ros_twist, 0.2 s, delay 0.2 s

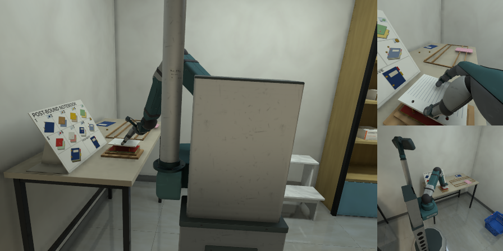R 536 474 76, 2 66 -75, 100 4 6, 66, tips 16 6 125, 21 69 124, 4 104 125. Base. Camera -630 121 477, 97 1 -25, 2 -100 6

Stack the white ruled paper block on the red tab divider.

twist: {linear: {x: -0.002, y: -0.003, z: -0.006}, angular: {x: -0.01, y: 0.01, z: -0.01}}
gripper: {position: 0.051}
thumb: {thumb_x: 0.000, thumb_y: 0.000, thumb_z: 0.000}
index: {index_x: 0.000, index_y: 0.000, index_z: 0.000}
middle: {middle_x: 0.000, middle_y: 0.000, middle_z: 0.000}
cmd_vel: {linear: {x: 0.000, y: 0.000}, angular: {z: 0.00}}
